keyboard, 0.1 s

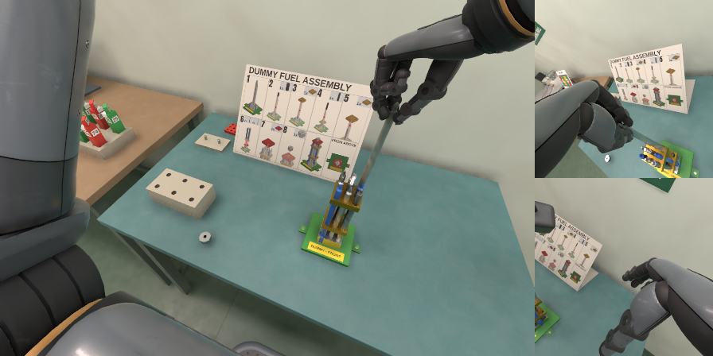R 409 133 242, -25 97 5, 22 0 98, 96, tips 17 -13 122, 29 106 123, 6 107 125, -18 107 121. L 191 183 305, -1 100 3, 45 3 -89, 1, tips 16 -36 123, 24 -54 124, 6 -54 125, -14 -43 56. Base. Head 22 47. Camera 563, 0 74 68, 100 0 0

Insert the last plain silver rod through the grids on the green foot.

L> d1 f16 q3 x1
